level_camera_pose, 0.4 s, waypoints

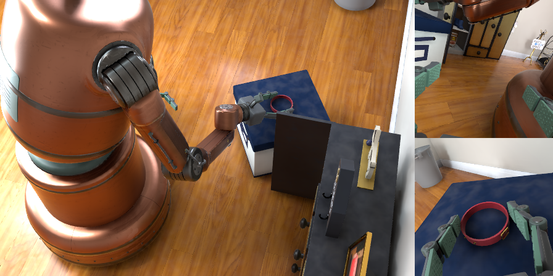R 178 1621 1267, 76 41 50, 55 1 -84, 86. L -274 1672 1258, 63 7 -77, -77 -7 -64, 138. Camera 1877, -5 82 57, 100 6 0
R544905567576541550555501416086 L432918564563507423423493436138

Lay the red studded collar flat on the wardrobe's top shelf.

R544905567576541550555501416050
